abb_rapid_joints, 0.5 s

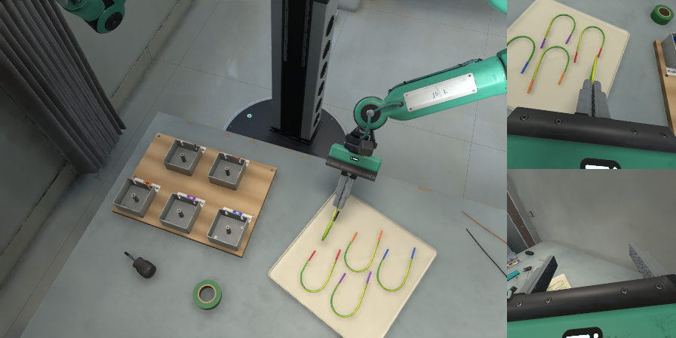R joints 30 25 1 126 -111 67 -9, 585 -181 536, 66 75 -7, 75 -66 -2, 110. L joints 10 66 -62 124 -17 -55 -90, 448 330 77, 76 3 -65, 3 -100 -1, 2. Torso joints 781. Camera 873 369 915, -43 -26 -86, -45 89 -5
T_ROB_R: MoveAbsJ [29.9,24.6,1.2,126.1,-111.5,67.0,-9.5], vmax, fine, tool0;
T_ROB_R: g_MoveTo 110.0;
T_ROB_L: MoveAbsJ [10.2,66.3,-62.5,123.6,-16.8,-55.3,-89.9], vmax, fine, tool0;
T_ROB_L: g_MoveTo 2.0;
Set_torso [781.0];

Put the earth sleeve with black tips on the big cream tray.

T_ROB_L: MoveAbsJ [7.2,67.0,-62.1,115.2,-21.9,-46.9,-83.6], vmax, fine, tool0;
T_ROB_L: g_MoveTo 0.1;
